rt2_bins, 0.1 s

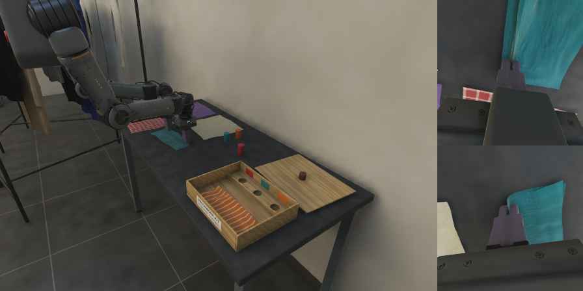R 485 -92 780, 0 0 -100, -99 -13 0, 3. L 466 90 781, 0 0 -100, -99 -13 0, 2. Base. Camera -23 -1171 1402, 48 73 -48, 84 -54 1

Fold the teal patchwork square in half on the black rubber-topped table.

0 128 128 128 128 128 128 255 131 129 128 128 128 128 254 128 128 128
